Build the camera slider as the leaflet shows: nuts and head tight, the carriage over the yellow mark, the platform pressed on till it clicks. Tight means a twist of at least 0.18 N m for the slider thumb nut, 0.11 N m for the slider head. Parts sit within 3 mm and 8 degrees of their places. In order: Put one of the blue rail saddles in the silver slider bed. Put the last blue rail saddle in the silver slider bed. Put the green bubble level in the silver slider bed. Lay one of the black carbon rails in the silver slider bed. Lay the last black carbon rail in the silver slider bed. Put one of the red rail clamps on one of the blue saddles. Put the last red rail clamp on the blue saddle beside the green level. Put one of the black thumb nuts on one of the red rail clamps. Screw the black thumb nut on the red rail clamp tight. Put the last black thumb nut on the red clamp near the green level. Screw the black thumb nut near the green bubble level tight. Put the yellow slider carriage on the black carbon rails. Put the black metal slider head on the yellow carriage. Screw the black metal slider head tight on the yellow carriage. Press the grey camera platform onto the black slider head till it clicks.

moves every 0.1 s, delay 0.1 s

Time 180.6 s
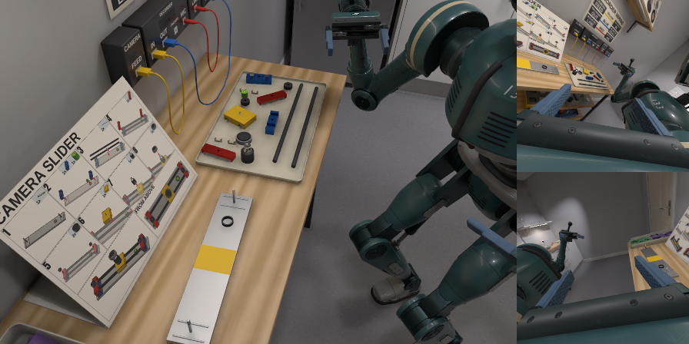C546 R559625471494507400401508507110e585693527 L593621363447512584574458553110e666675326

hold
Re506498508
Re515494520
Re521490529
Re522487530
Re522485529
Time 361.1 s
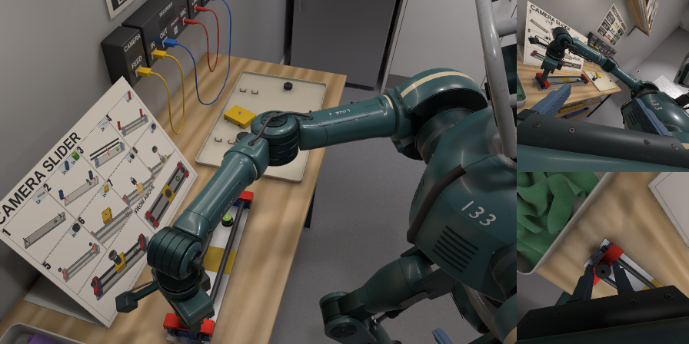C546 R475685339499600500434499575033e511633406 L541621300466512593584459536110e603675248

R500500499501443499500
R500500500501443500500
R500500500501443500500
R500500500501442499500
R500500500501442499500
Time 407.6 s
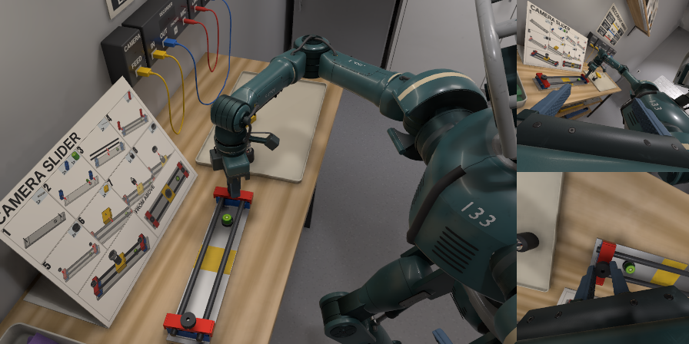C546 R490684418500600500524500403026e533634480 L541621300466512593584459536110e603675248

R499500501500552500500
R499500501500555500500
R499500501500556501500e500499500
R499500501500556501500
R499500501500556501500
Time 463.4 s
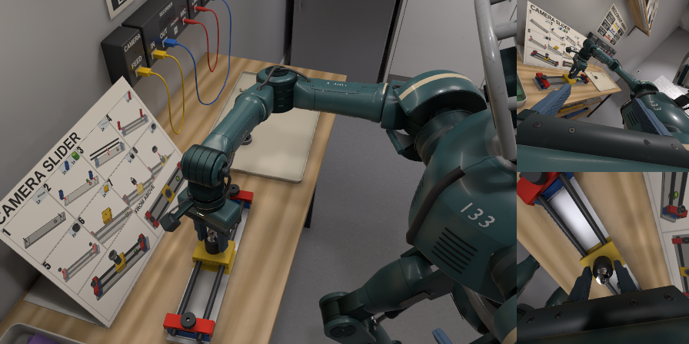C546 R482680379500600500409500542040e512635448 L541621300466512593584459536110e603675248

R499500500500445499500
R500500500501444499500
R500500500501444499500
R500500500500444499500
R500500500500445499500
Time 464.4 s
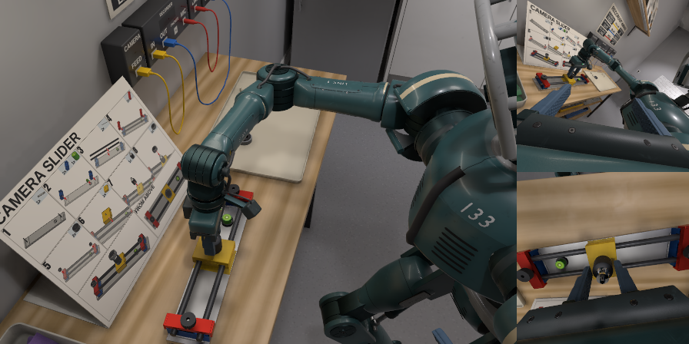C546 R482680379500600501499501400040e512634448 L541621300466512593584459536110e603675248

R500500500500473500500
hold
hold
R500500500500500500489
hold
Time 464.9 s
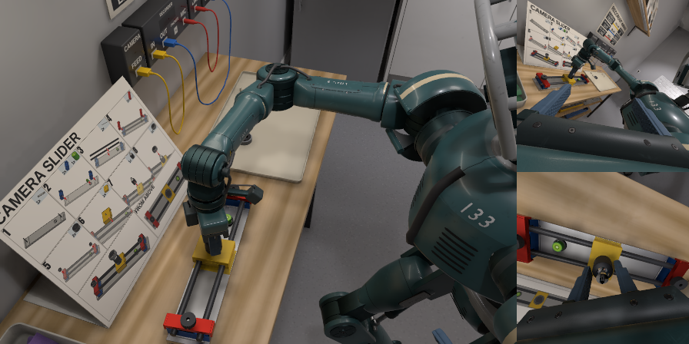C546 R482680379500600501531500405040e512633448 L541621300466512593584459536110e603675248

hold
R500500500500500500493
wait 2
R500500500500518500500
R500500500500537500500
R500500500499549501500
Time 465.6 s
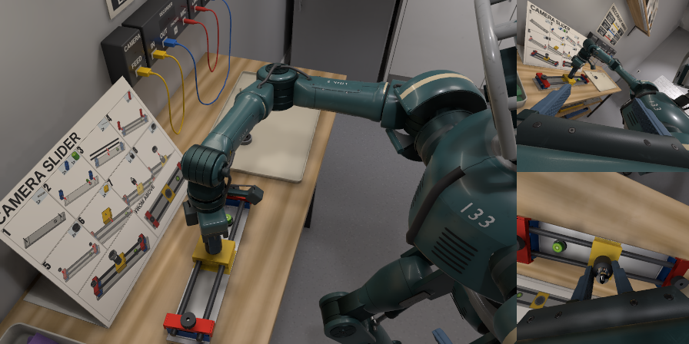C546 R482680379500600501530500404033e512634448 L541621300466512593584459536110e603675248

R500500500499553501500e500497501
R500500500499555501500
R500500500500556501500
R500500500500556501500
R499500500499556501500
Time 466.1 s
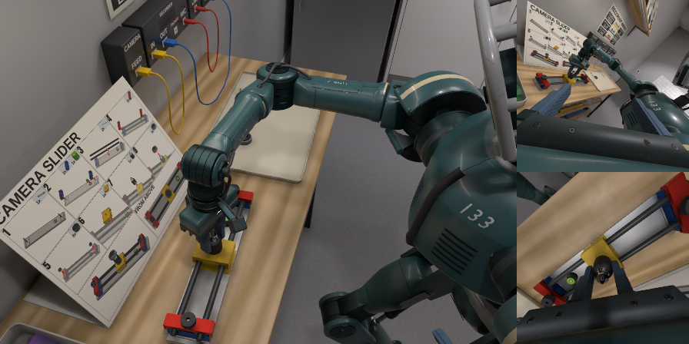C546 R482680379500600501435501424033e512633448 L541621300466512593584459536110e603675247

R499500500499555501500
R499500500500556501500
R499500500500557501500
R500500500500556501500
R499500500500556502500
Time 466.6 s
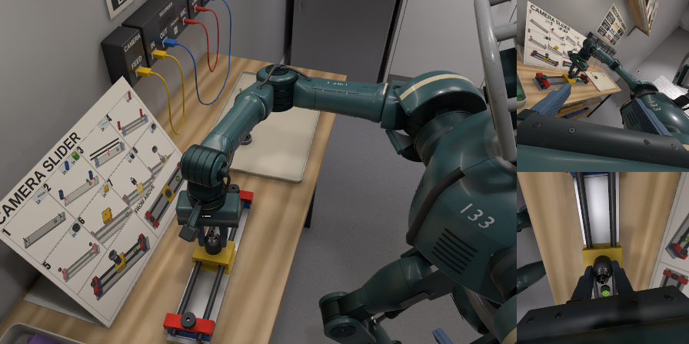C546 R482680379501600500401501513033e512634448 L541621300466512593584459536110e603675247

R499500500500556502500
R499500500500556501500
R499501500500556501500
R499501500500556501500
R499500501501556501500
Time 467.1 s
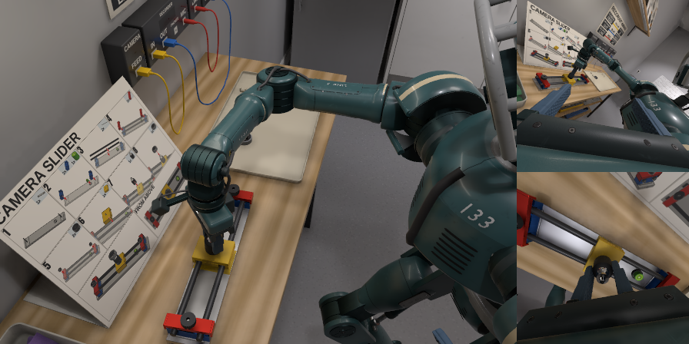C546 R482680379501600500457501590033e512635448 L541621300466512593584459536110e603675247

R499500501501556501500
R499500501501556501500
R499501501500556501500e500499500
R499501501500556501500
R500500501500556501500
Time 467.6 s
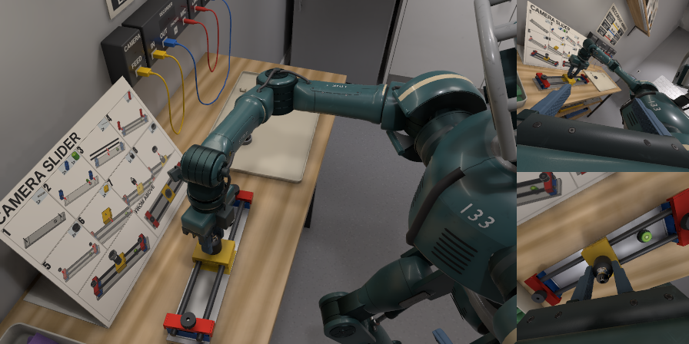C546 R482680379501600500553500585033e512636448 L541621300466512593584458536110e603675248

R500500500501555501500
R500500500500551500500
R500500500500544500515
R500500500500527500508
R500500500500511500500
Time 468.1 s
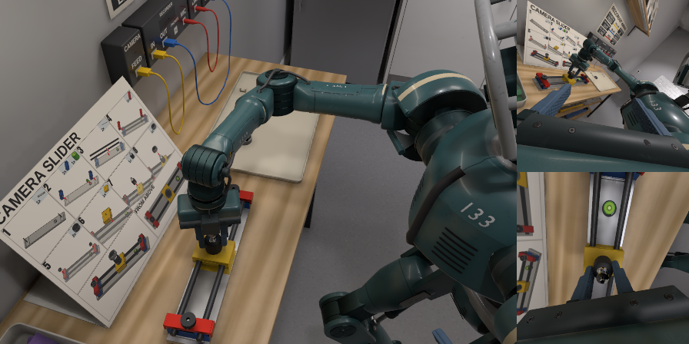C546 R482680379500600500600500509035e512637447 L541621300466512593584458536110e603675248

hold
R500500500500497500500
R500500500500482500500
R500500500500465500500
R500500500501452500500
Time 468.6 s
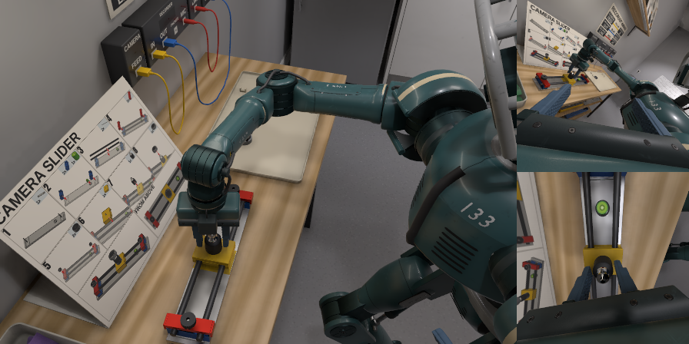C546 R482680379500600500600500503041e512637447 L541621300466512593584459536110e603675248

R500500500501447500500
R500500500500445499500
R500500500500444499500
R500500500500445499500
R500500500501445500500
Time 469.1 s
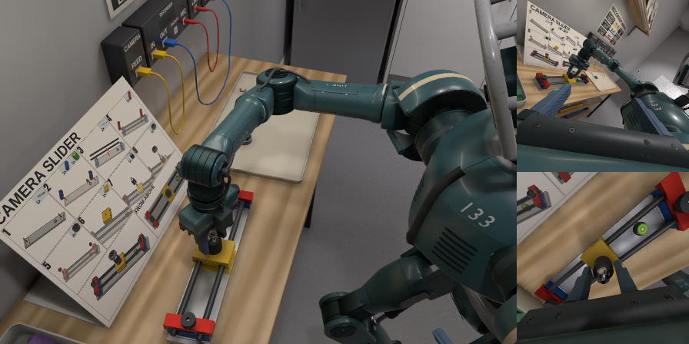C546 R482681379500600500561500579041e512636448 L541621300466512593584459536110e603675248

R500500500500445500500
R500500500500444499500
R500500500500444499500
R500500500501444500500
R500500500500444500500
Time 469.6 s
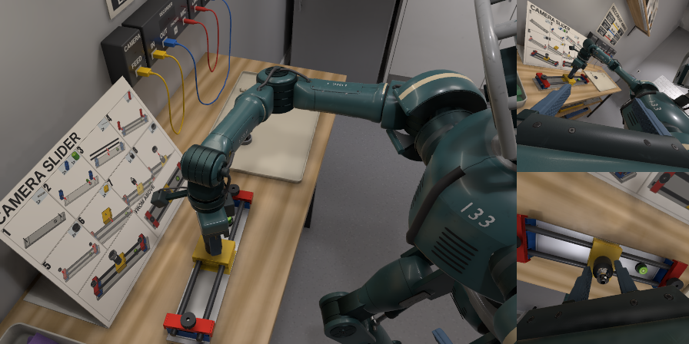C546 R482681379501600500458500591041e512635448 L541621300466512593584459536110e603675248

R500500500500444499500
R500500500500444499500
R500500500500444500500
R500500500500445500500
R500500500501445500500
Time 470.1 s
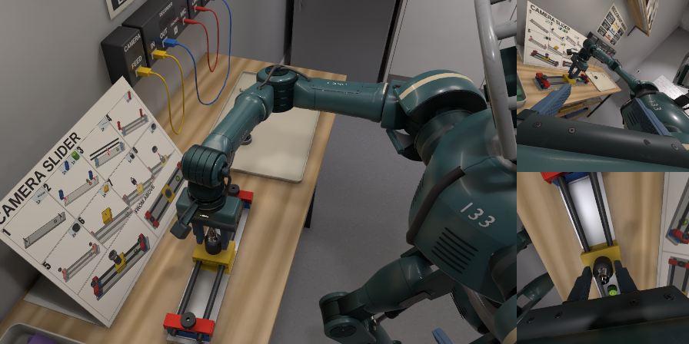C546 R482681379500600500403500523041e512635448 L541621300466512593584459536110e603675248

R500500500501444499500
R500500500501444499500
R500500500500444499500
R500500500500445499500
R500500500500444499500
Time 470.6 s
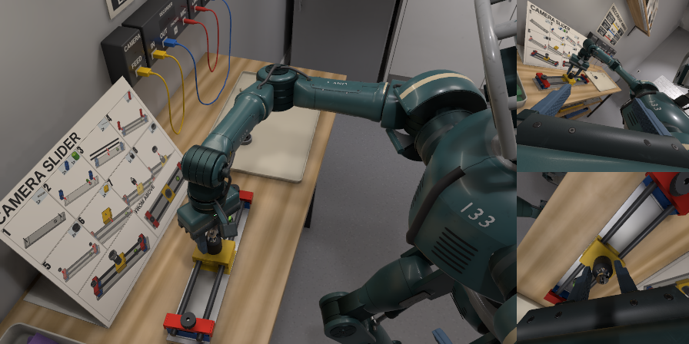C546 R482681379500600500435500424041e512634448 L541621300466512593584459536110e603675248

R500500500500445500500
R500500500500448500500
R500500500501456500500
R500500500501473500500
hold
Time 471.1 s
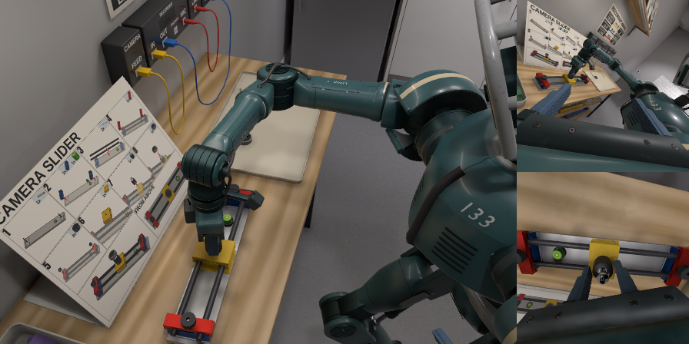C546 R482681379500600500521500402041e512633448 L541621300466512593584459536110e603675248

hold
R500500500500500499488
hold
hold
hold
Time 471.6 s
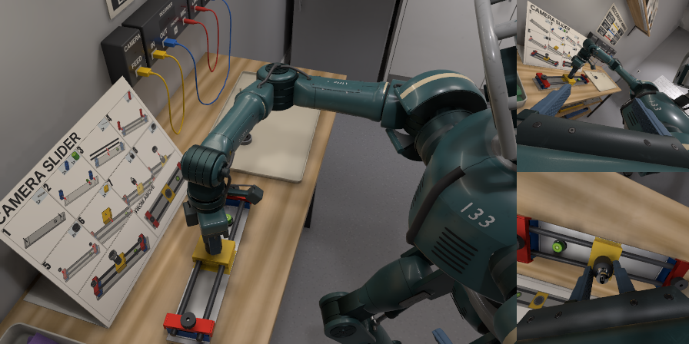C546 R482681379501600501531500405033e512633448 L541621300466512593584459536110e603675248

hold
R500500500500500500494
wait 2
R500500500500518501500
R500500500500537501500
R500500500499549501500
R499500500499553501500
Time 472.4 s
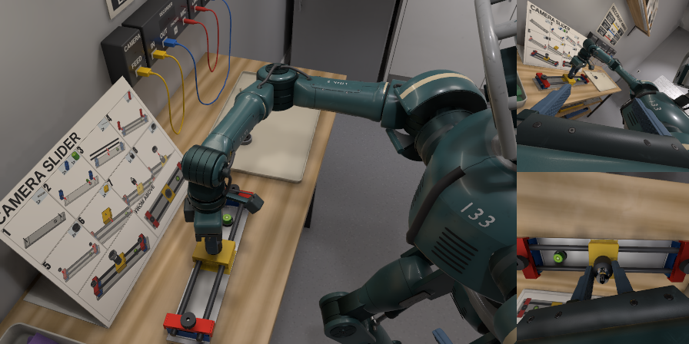C546 R482680379500600501506501400033e512633448 L541621300466512593584459536110e603675248

R499500500499555501500
R499500500500556501500e500499500
R500500500500556501500
R500500500500556501500
R500500500499555501500
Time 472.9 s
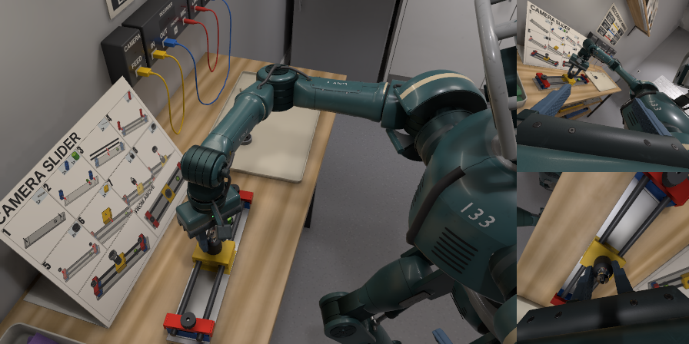C546 R482681379501600501415501447033e512634448 L541621300466512593584459536110e603675248

R500500500499556501500
R499500500500555501500
R499501500500556501500
R499500500500557501500e500499500
R499500500500556502500
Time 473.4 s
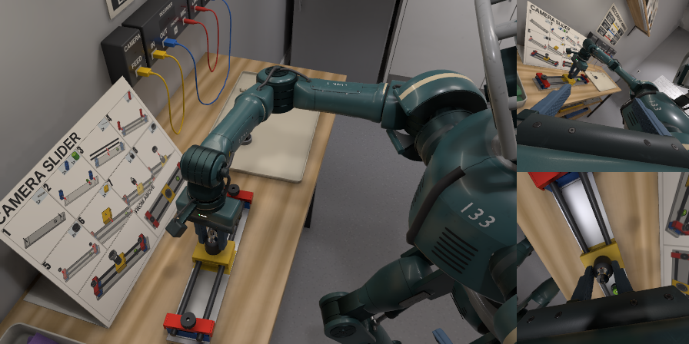C546 R482681379501600500409501542033e512635447 L541621300466512593584459536110e603675248

R499500500500556502500
R499501500500556501500
R499501500500556501500
R499501501501556501500
R500500501501555501500
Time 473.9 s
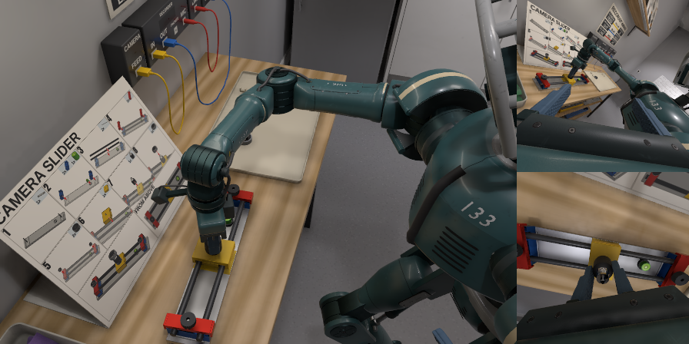C546 R482681379501600500487500599033e512636448 L541621300466512593584459536110e603675248

R500500501500555501500
R500500501500556501500e500499501
R499500500500556501500
R499500500501556500500
R500500500500555500500
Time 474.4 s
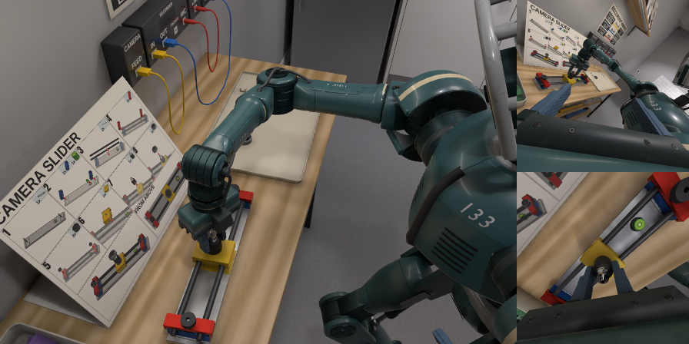C546 R482681379500600500576500565033e512636448 L541621300466512593584459536110e603675248

R500500500500551501500
R500500500500544501514
R500500500500527500508
R500500500500511500500
R500501500
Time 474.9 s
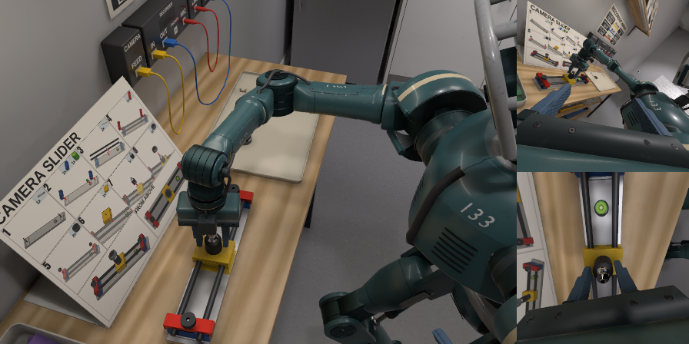C546 R482681379500600500600500499041e512637447 L541621300466512593584459536110e603675248

R500501500500497500500
R500500500500482500500
R500500500500465500500
R500500500501453500500
R500500500501447499500
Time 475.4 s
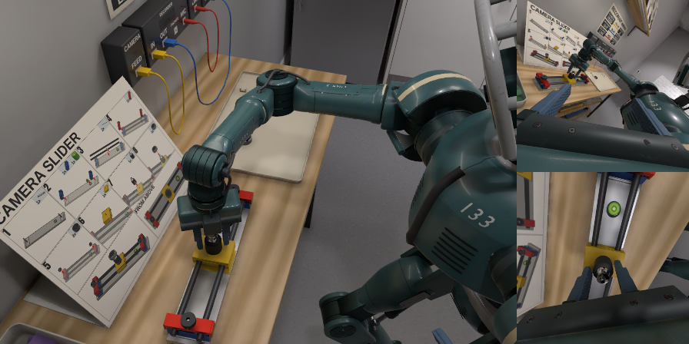C546 R482681379500600500597500523041e512637448 L541621300466512593584459536110e603675248

R500499500500444499500
R500500500500444499500
R500500500500444500500
R500500500500445500500
R500500500500444500500
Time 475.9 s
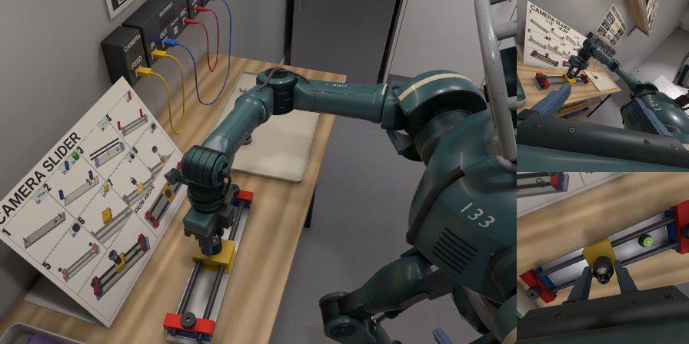C546 R482681379500600500536500593041e512636448 L541621300466512593584459536110e603675248

R500500500501445499500
R500500500501444499500
R500500500500444499500
R500500500500444500500
R500500500500444500500
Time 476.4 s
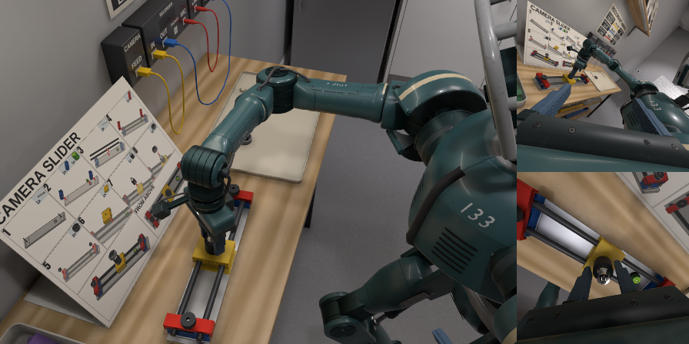C546 R482681379501600500433500574041e512635448 L541621300466512593584459536110e603675248

R500500500500445499500
R500500500500444499500
R500500500500444500500
R500500500501444500500
R500500500501444499500
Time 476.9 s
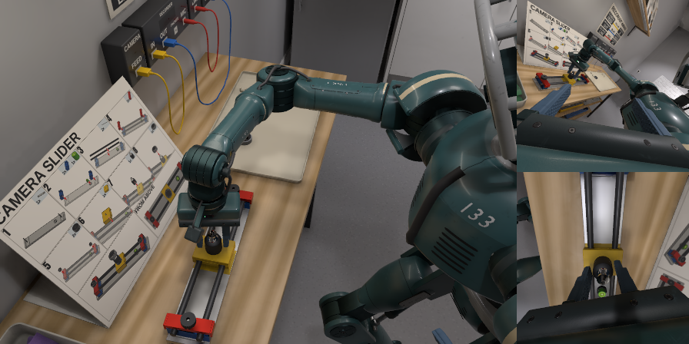C546 R482681379500600500400500494041e512635448 L541621300466512593584459536110e603675248

R500500500501444499500
R500500500500444499500
R500500500500445499500
R500500500500444499500
R500500500500445500500
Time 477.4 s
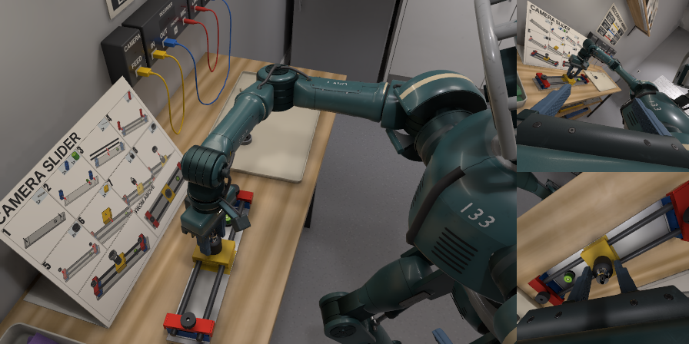C546 R482681379500600500460501408041e512634448 L541621300466512593584459536110e603675248

R500500500500449500500
R500500500501456500500
R500500500501473499500
R500500500500489500500
hold
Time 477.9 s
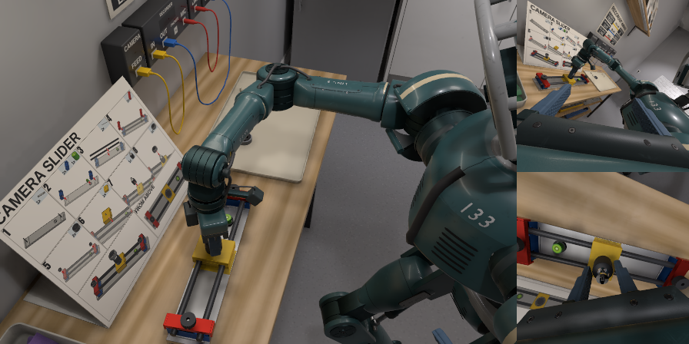C546 R482681379500600501530501405041e512633448 L541621300466512593584459536110e603675248

R500500500500500500488
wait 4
R500500500500500500494
hold
hold
R500500500500518500500
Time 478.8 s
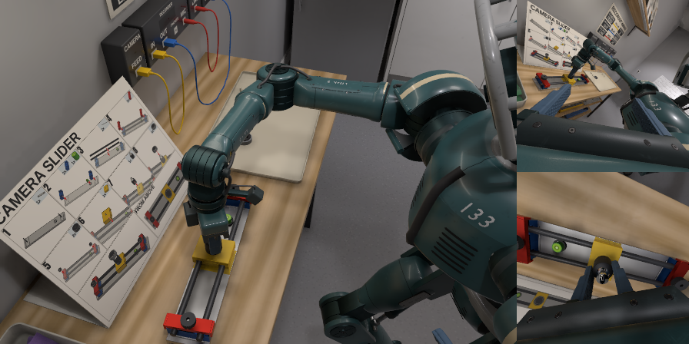C546 R482681379500600500531500405033e512633448 L541621300466512593584459536110e603675248

R500500500500537500500
R500500500500549501500
R500500500499553501500
R500500500499554501500e500497501
R499500500499555501500
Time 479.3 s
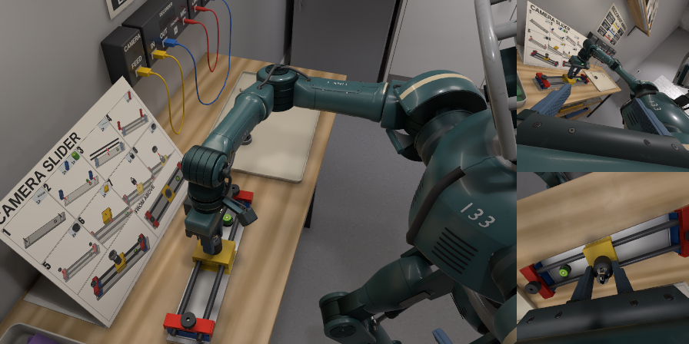C546 R482681379500600500460500408033e512634448 L541621300466512593584459536110e603675248

R499500500500556501500
R499500500500556501500
R499500500500556501500
R500500500499556501500
R500500500500556502500
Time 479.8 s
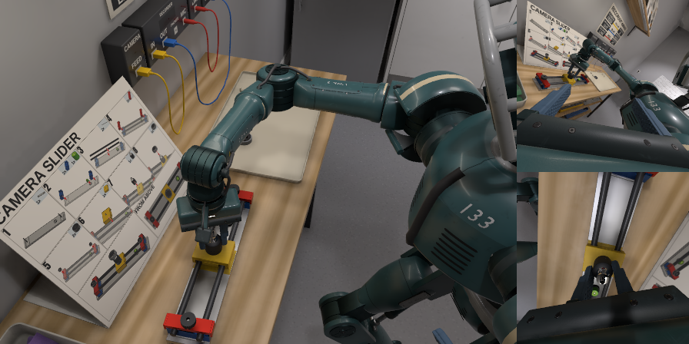C546 R482681379501600501404501474033e512634448 L541621300466512593584459536110e603675247

R500500500500556501500
R499500500500556501500
R499501500500555501500
R499500500500555501500
R499501500500555501500
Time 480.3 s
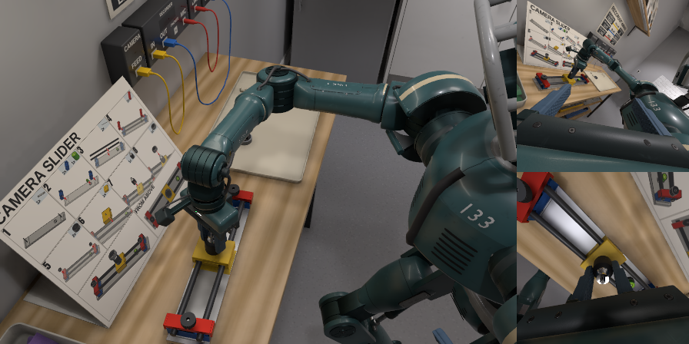C546 R482681379501600500433501574033e512635448 L541621300466512593584459536110e603675247

R499501501500556501500
R500500501501556501500
R500500501501556501500
R500500500501556501500
R499500500500555501500
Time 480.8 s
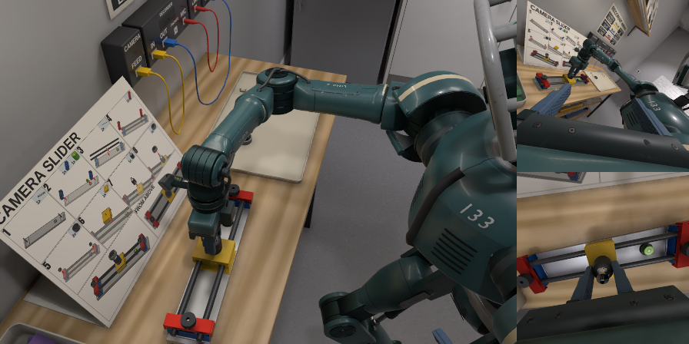C546 R482681379501600500525500597033e512636448 L541621300466512593584459536110e603675247

R499500500500556501500
R500500500500556501500e500499500
R500500500500556501500
R500500500500551501500
R500500500500545500514
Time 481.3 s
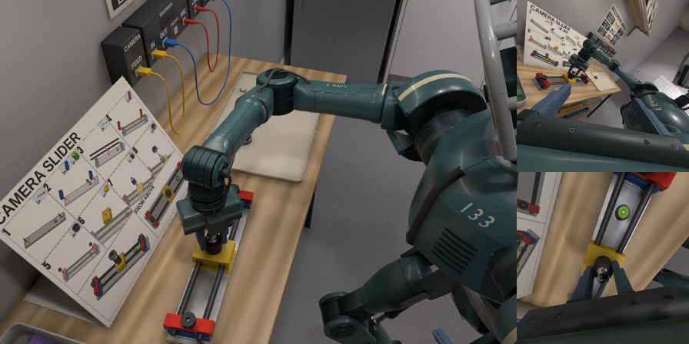C546 R482681379500600500591500541033e512636448 L541621300466512593584459536110e603675248

R500500500500527500508
R500500500500510500500
hold
R500500500500497500500
R500501500500482500500
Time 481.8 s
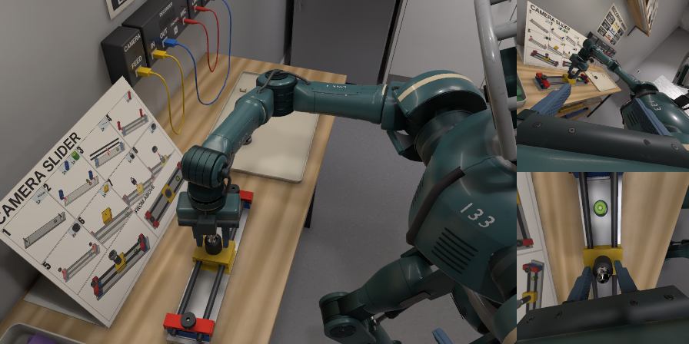C546 R482681379500600501600500500041e512637447 L541621300466512593584459536110e603675248

R500500500500465500500
R500500500500453500500
R500500500500447499500
R500500500501445499500
R500500500501444500500
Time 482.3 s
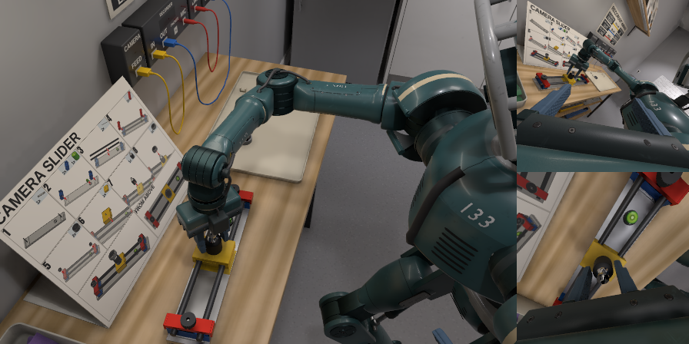C546 R482681379501600500576499565041e512637448 L541621300466512593584459536110e603675248

R500500500500444500500
R500500500500444499500
R500500500500444499500
R500500500500444499500
R500500500500445500500
